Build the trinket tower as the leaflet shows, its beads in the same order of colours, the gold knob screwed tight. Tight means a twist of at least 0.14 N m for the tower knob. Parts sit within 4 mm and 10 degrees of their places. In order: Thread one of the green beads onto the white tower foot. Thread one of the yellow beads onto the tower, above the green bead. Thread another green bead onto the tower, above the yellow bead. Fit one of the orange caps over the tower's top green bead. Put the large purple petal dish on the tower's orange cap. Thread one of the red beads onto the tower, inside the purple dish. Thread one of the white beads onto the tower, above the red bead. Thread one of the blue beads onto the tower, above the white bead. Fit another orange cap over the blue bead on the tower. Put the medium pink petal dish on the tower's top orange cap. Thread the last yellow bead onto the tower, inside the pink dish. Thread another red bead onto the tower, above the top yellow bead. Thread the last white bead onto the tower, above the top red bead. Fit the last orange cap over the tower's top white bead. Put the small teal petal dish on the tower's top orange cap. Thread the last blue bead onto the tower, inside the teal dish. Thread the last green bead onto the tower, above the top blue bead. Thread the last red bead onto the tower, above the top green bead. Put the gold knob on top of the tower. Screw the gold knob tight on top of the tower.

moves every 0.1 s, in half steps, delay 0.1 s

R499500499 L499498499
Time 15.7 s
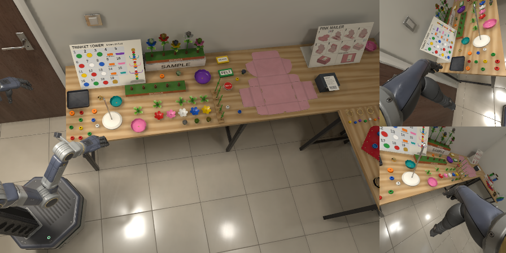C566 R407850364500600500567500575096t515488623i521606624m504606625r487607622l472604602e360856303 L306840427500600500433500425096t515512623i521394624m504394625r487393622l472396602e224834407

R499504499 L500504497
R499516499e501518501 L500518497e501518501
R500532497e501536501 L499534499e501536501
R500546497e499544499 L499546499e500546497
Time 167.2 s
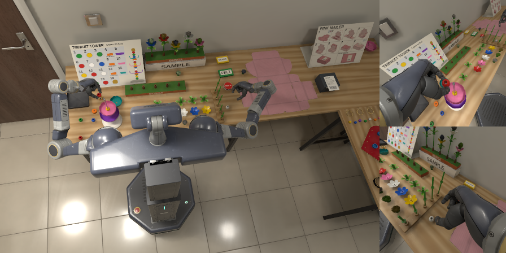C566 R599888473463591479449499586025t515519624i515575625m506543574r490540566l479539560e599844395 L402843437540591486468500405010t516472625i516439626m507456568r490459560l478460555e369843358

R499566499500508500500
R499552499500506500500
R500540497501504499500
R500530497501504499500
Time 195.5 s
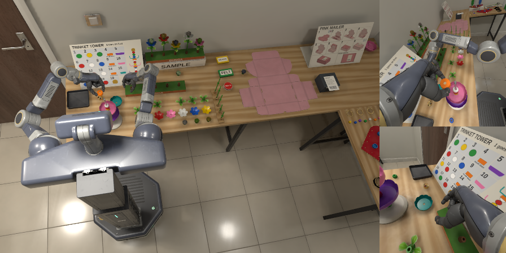C566 R431893479477590465417500555023t515520625i515573626m506543574r490540566l478539559e464861410 L405843440528591468425500434015t516475624i515434626m507456568r490459560l479460554e326836389

L525502471
L522506474
L514510482
L506512492
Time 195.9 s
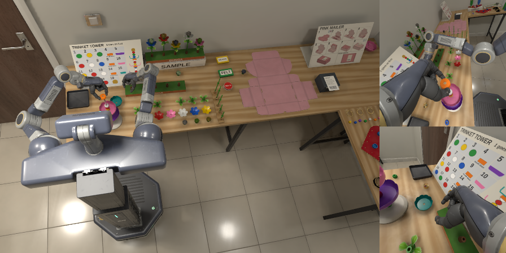C566 R431893479476590465417500555023t515520625i515573626m506543574r490540566l478539559e464861410 L408845436527591468425500434015t516475624i515434626m507456568r490459560l479460554e327838388

L503514494
L502514496
L500510497
L500508497t501494499i500507498
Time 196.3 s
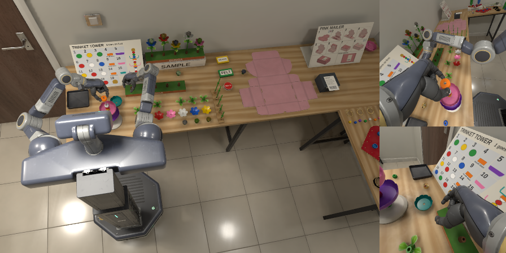C566 R431893479476590465417500555023t515520625i515573626m506543574r490540566l478539559e464861410 L409848435528591468425500434015t516475624i515434626m507456568r490459560l479460554e327840387

L501510499
L501510499
L501510499
L500508497
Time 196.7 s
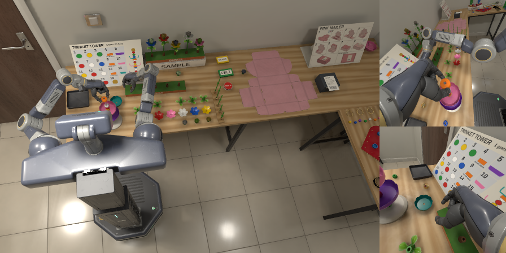C566 R431893479476590465417500555023t515520625i515573626m506543574r490540566l478539559e464861410 L409850435528591468425500434015t516476624i515434626m507456568r490459560l479460554e327841386

hold
hold
hold
L501518499
L501538499e501518486
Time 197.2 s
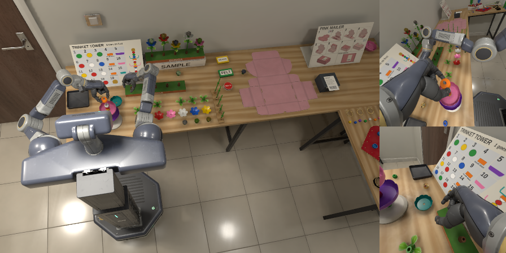C566 R431893479476590465417500555023t515520625i515573626m506543574r490540566l478539559e464861410 L409851435528591468425500434015t516476624i515434626m507456568r490459560l479460554e328843385

L499554499e501526480
L499560499e504530478
L500552497e508528482
L500536497e505518487
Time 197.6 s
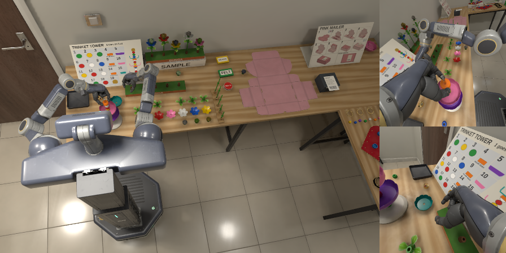C566 R431893479477590465417500555023t515520625i515573626m506543574r490540566l478539559e464861410 L408863435528591468425500434015t516476624i515434626m507456568r490459560l479460554e328849381

L500518497
hold
hold
hold
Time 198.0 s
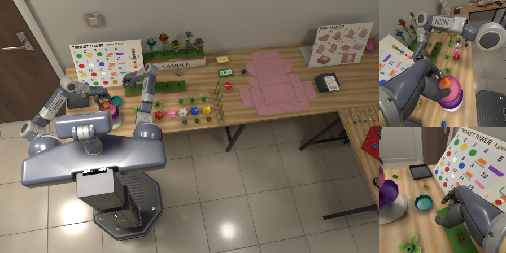C566 R431893479476590465417500555023t515520625i515573626m506543574r490540566l478539559e464861410 L408866435528591468425500434015t516476624i515434626m507456568r490459560l479460554e328850380

Rt500498500i500503500m500500501
Rt500485501i500518498m500503511r499500506l501500502
Rt500465497i500535493m498527535r498507527l501500517 Lt499494499
Rt500453486i504542487m497565537r496544547l497519540
Rt500461482i506535485m499578519r498578535l492561538
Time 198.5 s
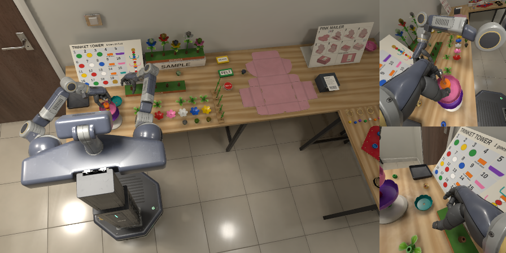C566 R431893479476590465417500555087t515487622i516607619m504570610r489550597l479540581e464861410 L408866435528591468425500434015t515476624i515434626m507456568r490459560l479460554e328850380

Rt499477485i505522488m500555500r499579509l490580509
Rt500491492i503511493r499543494l493564483
Rm500510496r500516493l499526484
Rt501499498r500507495l500509490
